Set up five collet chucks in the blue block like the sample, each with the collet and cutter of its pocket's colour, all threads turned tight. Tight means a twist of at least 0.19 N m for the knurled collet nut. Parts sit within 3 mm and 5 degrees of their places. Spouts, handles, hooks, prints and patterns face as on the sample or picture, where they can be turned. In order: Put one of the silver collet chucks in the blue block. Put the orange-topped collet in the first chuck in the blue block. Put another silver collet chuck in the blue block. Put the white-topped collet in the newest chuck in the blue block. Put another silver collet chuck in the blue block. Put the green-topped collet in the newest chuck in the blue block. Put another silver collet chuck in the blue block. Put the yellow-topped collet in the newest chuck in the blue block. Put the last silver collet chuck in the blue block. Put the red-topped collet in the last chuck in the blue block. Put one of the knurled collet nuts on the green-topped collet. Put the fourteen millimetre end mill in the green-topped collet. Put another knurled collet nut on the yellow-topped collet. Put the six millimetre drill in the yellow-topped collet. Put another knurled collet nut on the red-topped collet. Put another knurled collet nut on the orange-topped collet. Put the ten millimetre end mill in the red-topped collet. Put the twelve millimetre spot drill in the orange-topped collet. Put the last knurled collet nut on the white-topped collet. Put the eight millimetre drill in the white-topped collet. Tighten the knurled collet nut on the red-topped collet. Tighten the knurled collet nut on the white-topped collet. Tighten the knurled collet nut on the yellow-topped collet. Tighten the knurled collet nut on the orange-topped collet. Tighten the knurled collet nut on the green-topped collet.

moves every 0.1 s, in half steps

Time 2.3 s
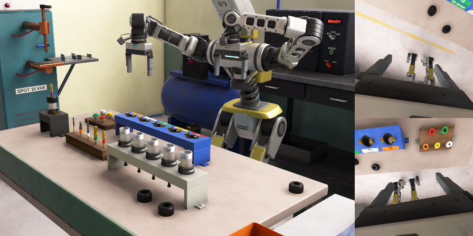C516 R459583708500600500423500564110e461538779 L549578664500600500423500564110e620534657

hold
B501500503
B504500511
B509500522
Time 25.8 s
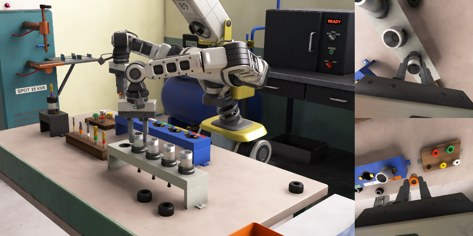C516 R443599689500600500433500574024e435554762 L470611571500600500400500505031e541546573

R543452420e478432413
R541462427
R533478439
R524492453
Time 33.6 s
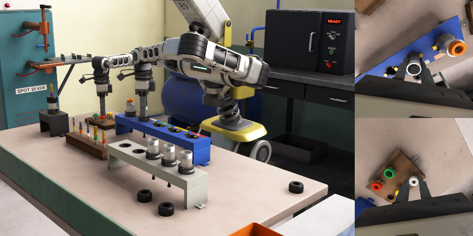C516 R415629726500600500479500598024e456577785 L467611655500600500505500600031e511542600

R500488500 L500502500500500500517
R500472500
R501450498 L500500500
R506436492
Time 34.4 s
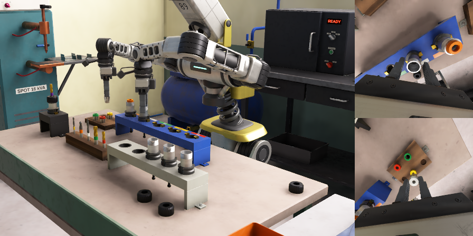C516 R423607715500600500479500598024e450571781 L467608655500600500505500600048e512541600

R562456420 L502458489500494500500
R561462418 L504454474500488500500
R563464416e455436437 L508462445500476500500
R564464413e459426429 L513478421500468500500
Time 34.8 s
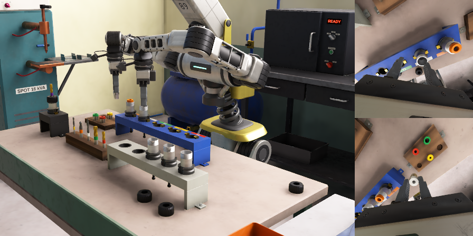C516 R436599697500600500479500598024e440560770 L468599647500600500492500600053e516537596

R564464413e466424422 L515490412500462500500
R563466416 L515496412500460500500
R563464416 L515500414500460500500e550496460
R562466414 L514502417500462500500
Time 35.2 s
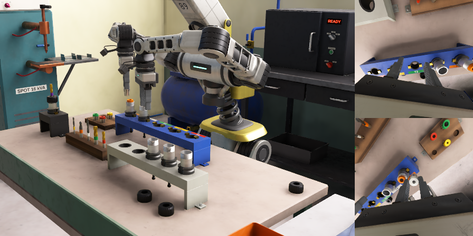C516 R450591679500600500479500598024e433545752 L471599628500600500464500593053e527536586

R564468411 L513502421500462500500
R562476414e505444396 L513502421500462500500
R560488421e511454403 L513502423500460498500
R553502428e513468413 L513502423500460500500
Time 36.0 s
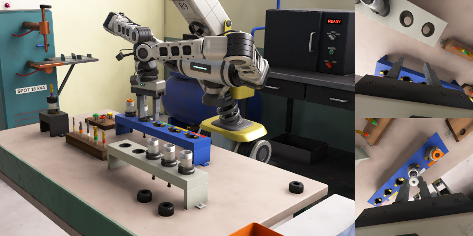C516 R467593655500600500479500598024e434532719 L476600595500600500419500558053e544539575

R500510498 L513504421500460500500
L513502421500462500500
L514504419500462500500
R500500500 L513502415500462500500
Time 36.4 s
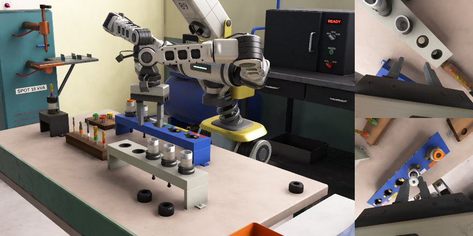C516 R467594655500600500479500598024e433532719 L479601578500600501405499532053e550541572

L514502417498464499500
L513502423498468499500
L509502434500472500500
L508502445500478500500e504502499
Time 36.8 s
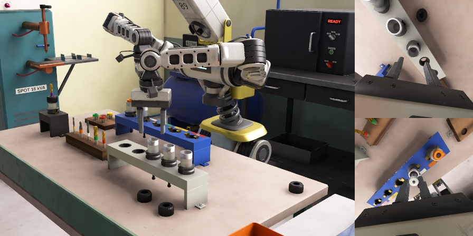C516 R467594655500600500479500598024e433532719 L481601562500600501400500510053e553543570

L506502462500486500500
L503500479498494500500
L502500491
L501500496500498500500
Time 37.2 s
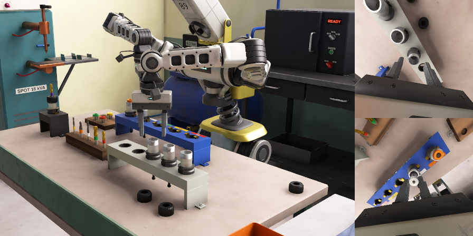C516 R467594655500600500479500598024e433532719 L482601558500600500400500505053e553543570

hold
hold
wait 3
R500512500 L500512500
R500526500 L500526500
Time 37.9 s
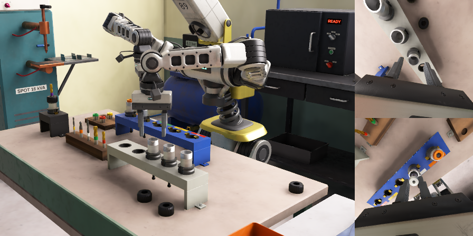C516 R467595655500600500479500598024e433532719 L482602558500600500400500505053e553544570

R500534500 L500540500
R500534500 L500544500
R500528500 L500536500
R500520500 L500524498498500500460
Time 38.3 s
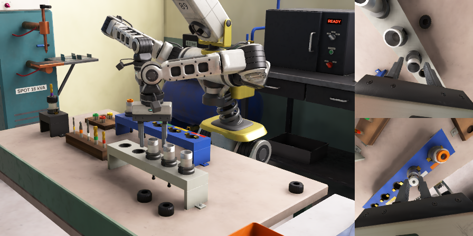C516 R467602655500600500479500598024e432535717 L482610558500600500400500505053e553547569

R500510500 L500512500498500500460
L500504500500500500460
L500502500502500500490
L500502500500500500490
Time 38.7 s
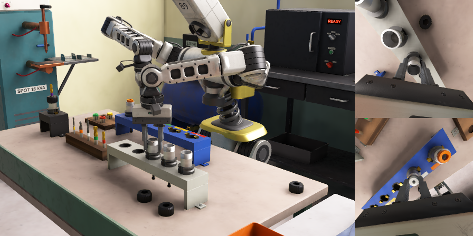C516 R467603655500600500479500598024e431536717 L482612558500600500400500505031e552548569

L500502500500500500490
hold
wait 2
R500502500500500500517 L500486500
R500500500 L500468500
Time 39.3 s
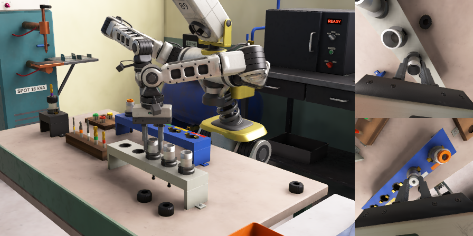C516 R467603655500600500479500598039e431536717 L482612558501600500400501505031e553547569

R500498500 L498438500
R500496500 L499416502e501466512
R500494500 L498412500e499464515
R500492500500500500505 L499420504500502500500e499468515
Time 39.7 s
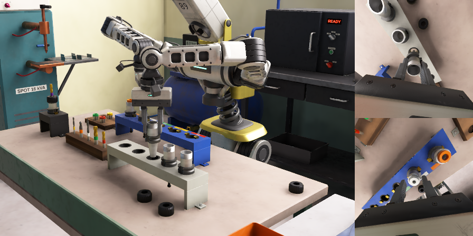C516 R467603655500600500479500598041e431536717 L482597558500600500400500505031e553542571

R497482503 L501440520500512500500e503474512
R489470507500498500500 L501456539500522500500
R465470516e500496537 L499472560500530500500
R439478528500496500500e495508557 L498478572500536500500
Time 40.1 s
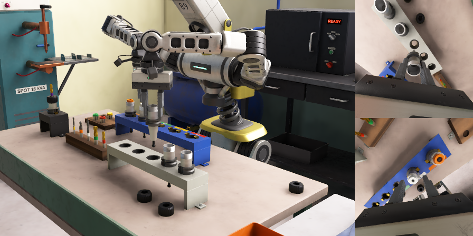C516 R464598656500600500478500597046e432535721 L482587565500600500402500519031e553537573

R417498542500496500500e488526571 L499486574500538500500
R407518550500494500500e487540577 L498490572500538500500
R408534556500494500500 L500494570500536500500
R413542559500492502500 L499494568500536500500
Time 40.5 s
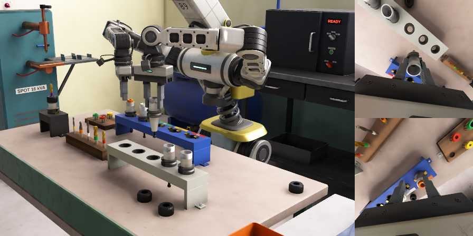C516 R445600667501600499474501597046e429542738 L482585580500600499411500545031e554535574

R416544564500492502500 L499494566500538500500
R420546570500494502500 L501494566502538500500
R425546575500494500500e517544574 L500496564502538500500
R430546578500494500500e522540571 L500496564500538500500
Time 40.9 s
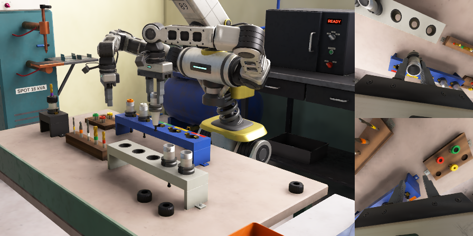C516 R428610682501600500469501595046e431553754 L482585594500600500427500568031e551534575

R434544581500494502500 L500496564500538500500
R439544584502494501500 L498494564500538500500
R447542582500494502500 L499496566500538500500e477488516
R456538576500494500500 L499496566500536500500e477486518
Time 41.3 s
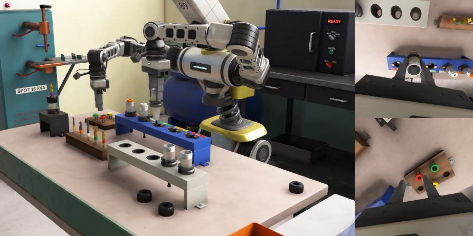C516 R415619699500600500465500594046e438562768 L482585608500600500449500586031e547532577

R468530565500496500500 L501496566500536500500e473490516
R477522551 L499496566500538500500e471492517
R485516534500498502500 L499500568500538500500e468494520
R490510521 L500502570500536500500e464496521
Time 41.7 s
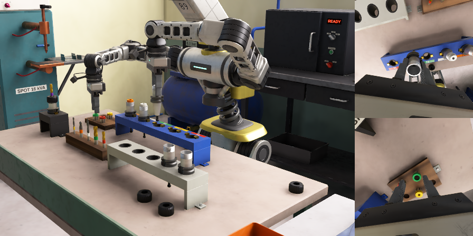C516 R410625711500600499462501593046e443568775 L482585623500600499475500597031e541530581

R496504509 L499504568502534500500e464496521
R499500502 L500508562502532500500e466496522
L500512551500526500500
L501516539500520500500
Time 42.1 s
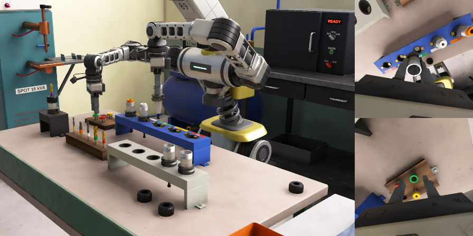C516 R409625712500600500462500593046e444568775 L482587636500600500498500600031e534530586

R500500500 L499514523500512500500
L500510508500506500500
L500506502
L500502502500502500500
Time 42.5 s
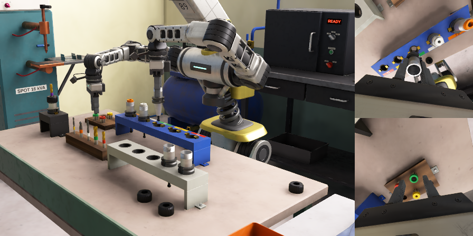C516 R409625712500600500462500593046e444568775 L482590639500600500504500600031e531531587

hold
L500496500
hold
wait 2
R500508500 L500508500
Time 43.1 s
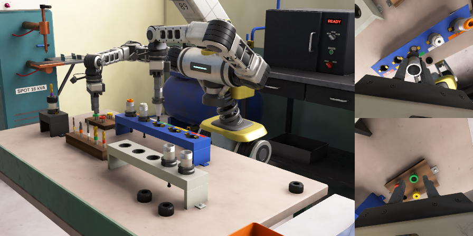C516 R409626712500600500462500593046e444568775 L482590639500600500505500600031e531531587

R500516500 L502522500
R500520500 L502544500
R500516500500500500460 L500558500e487520495
R500510500500500500460 L500564500e485522497
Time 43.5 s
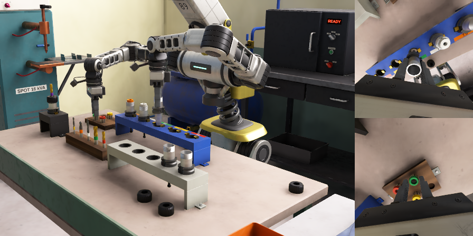C516 R409629712500600500462500593024e444568775 L482601639500600500505500600031e529535585

R500504500500500500471 L500558500e487522497
R500504500 L500546500e489520496
L500530500e491514498
L500520500e494508499
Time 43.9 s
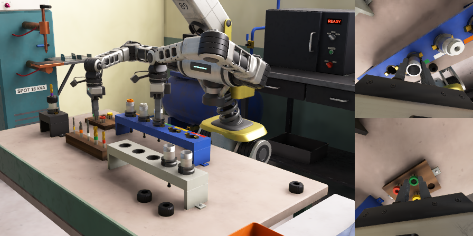C516 R409629712500600500462500593023e443568775 L482610639500600500505500600031e527539585

L500514500e496506501
L500506500e498504500
hold
hold
R500490500 L500502500500500500516
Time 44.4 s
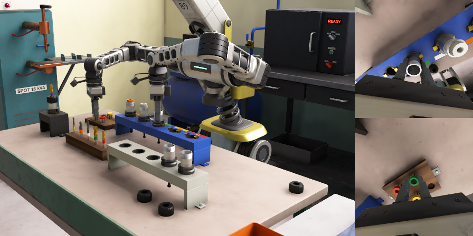C516 R409629712500600500462500593023e443568775 L482612639500600500505500600031e526540585

R500474500
R503454495 L500500500
R509442486
R522440460 L500494500
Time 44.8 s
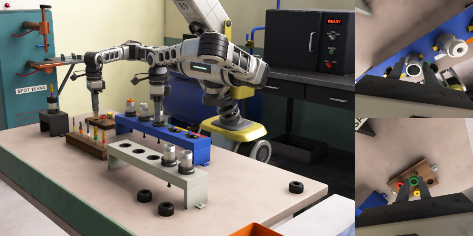C516 R410621711500600500462500593023e443567775 L482612639500600500505500600047e526540585

R536444432 L500492500
R547450417e463456445 L500480500
R554456414e465448438 L501468498500498500506
R560460412 L502454491500494500500
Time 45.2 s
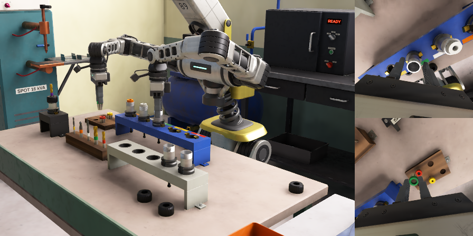C516 R419610694500600500462500593023e436558764 L482608639500600500504500600051e527538585

R564462413 L503450479500488500500
R567464417 L505460452500478500500e541482482
R569464418 L510476426500468500500e555492471
R572462420 L513490415500464500500e560502466
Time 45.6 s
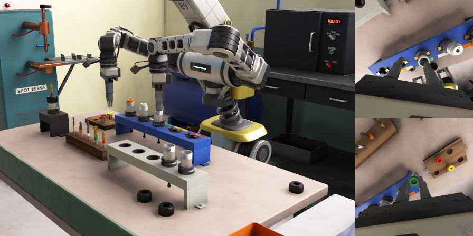C516 R433602676500600500462500593023e431548748 L483599629500600500489500599053e536535581

R575462423 L513496413500462500500e556508469
R578464429 L512500417500460500500e553508473
R580464430 L512500419500460500500e548508479
R581464434 L511502422500462500500
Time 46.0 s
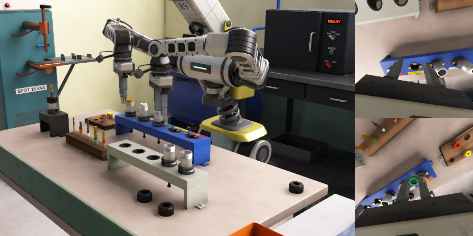C516 R449594660500600500462500593023e430538730 L485599611500600500461500592053e548537575

R584464436 L511502424500462500500
R588468439e530458415 L512504425500460498500
R591474442e536460416 L510502426500460500500
R586488447e537470422 L510502426498462500500
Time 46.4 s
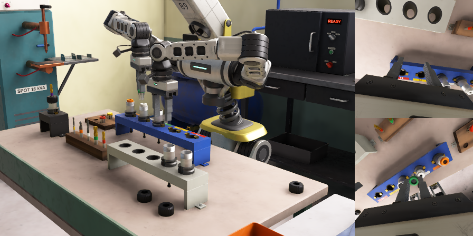C516 R468587647500600500462500593023e436529711 L488599595500600501436500577053e556540571

R578502455e535482430 L512502425498462500500
R558520468e524494445 L512502425500460500500
R539532481e514504462 L510502426500460500500
R519530492e503508479 L509504424500462500500
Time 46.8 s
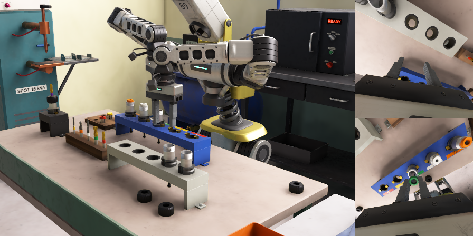C516 R481591639500600500462500593023e442527699 L490600579500600500416500555053e561542570

R505520497e500506490 L509504422500462500500
R501512498 L512502419498460500500
R500506500 L512502419498462499500
L512502419500464500500
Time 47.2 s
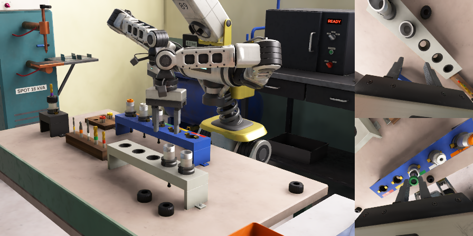C516 R482594639500600500462500593023e442528698 L492601562500600500404500529053e564544568

L509502424500468500500
L509502434498474500500
L506502447498480500500
L504500464500486500500
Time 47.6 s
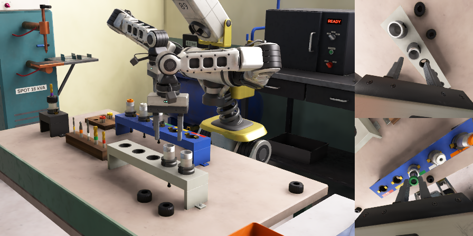C516 R482594639500600500462500593023e441528698 L494601547500600500400500509053e563546568

L503500479500492500500
L502500489498496500500
hold
hold
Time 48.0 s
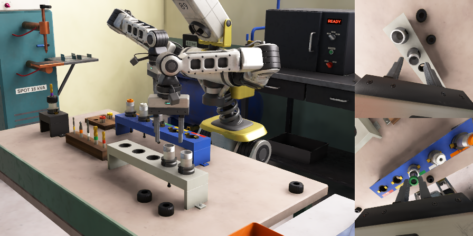C516 R482594639500600500462500593023e441528698 L494601544500600500400500505053e563546568

L500500500500500500500
hold
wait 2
R500512500 L500512500e498498500
R500526500 L500526500e498504499
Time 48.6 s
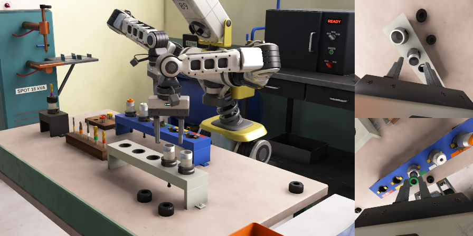C516 R482596639500600500462500593023e441528698 L494603544500600500400500505053e563546568

R500534498 L500538500e497510497
R500536498 L500546500
R500530500 L500538500
R500520500 L500524500500500500460
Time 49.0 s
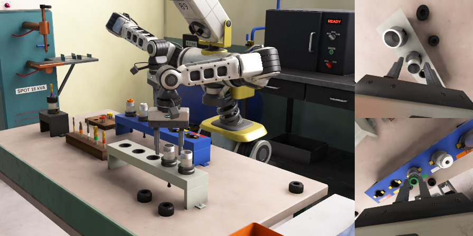C516 R482602639500600500462500593023e440531696 L494611544500600500400500505053e562549567

L500512500500500500460
R500502500 L500504500500500500460
L500502500500500500490
L500502500500500500490
L500502500500500500490
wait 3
R500502500500500500517 L500488500
R500500500 L500470500
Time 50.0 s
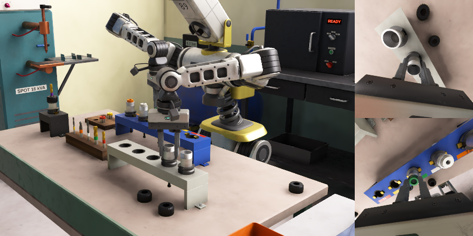C516 R482603639500600500462500593025e440531695 L494611544501600500400501505031e562549567

L498438499
R500496502 L498418500
R500494502 L499410502
R500492500500500500506 L499418504500502500500
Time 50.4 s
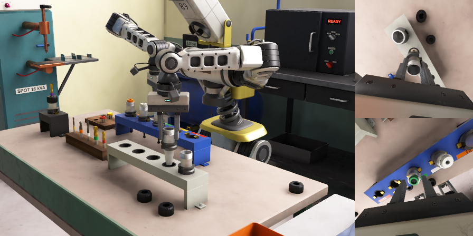C516 R482602639500600500462500593040e440531696 L494597544500600500400500505031e562544568

R499482502 L500438518500510500500
R492470510500498500500 L502458534500520500500e510478508
R476462530 L502472555500530500500e516480507
R459460555500496500500 L502478569500536500500
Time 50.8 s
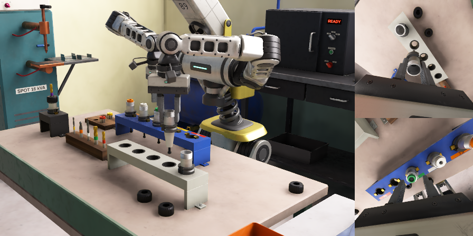C516 R480597641500600500461500592046e439529700 L495587551500600500402500518031e564540570

R445476574500496500500e470502593 L501484574500538500500
R435494585500496500500e469514606 L502488571500538500500
R432508589502496500500e472528609 L501492567502538500500
R434512589502494500500e476538610 L501494566502538500500
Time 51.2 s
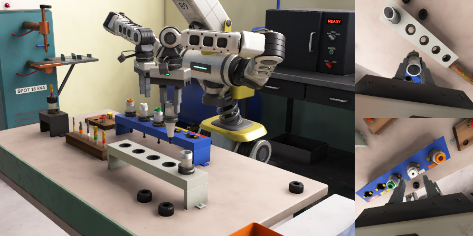C516 R467594659500600500458500591046e433532722 L495585566500600500411500545031e566538571

R434516587500494500500e485546612 L500494564500538500500
R432518588500494502500e495552612 L502494563500536500500
R432518589502494501500e505554612 L502496563500536500500
R434516589 L502496561500538500500
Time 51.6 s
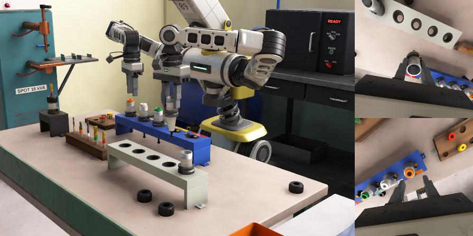C516 R453598678500600500454500589046e432543747 L495585580500600500427500568031e567537571

R434516587500496500500 L502494561500538500500
R432518588500494502500 L500496562502538500500
R432522588502494501500 L500496564502538500500
R434528587502494501500 L502496563500538500500e485486507
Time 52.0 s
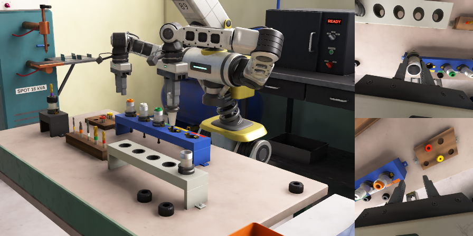C516 R439602696500600500451501587046e438558768 L496584593500600500449500586031e564536572

R435538583 L502496563500538500500e484484510
R439550576500496502500 L503496565500538500500
R450564561502496500500 L501498567500536500500
R465570545502496500500 L501500567500536500500
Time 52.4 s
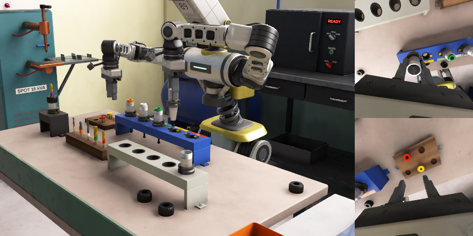C516 R427612712501600500448501585046e448571780 L496584607500600500475500597031e560534574

R478566528 L501504566500534500500
R489554515500498502500 L502508561500532500500
R495536505 L501514549500526500500
R499522502 L502516536502520500500e479496507
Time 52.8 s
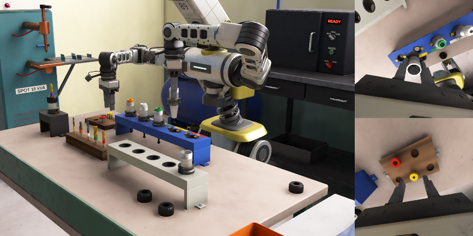C516 R424624716501600500447500585046e452573783 L497586620500600499498501600031e553532576

R498510500 L501514520502512500500e489498505
R500504500 L500510510500508500500e492500502
L500506502e496502501
L500500500
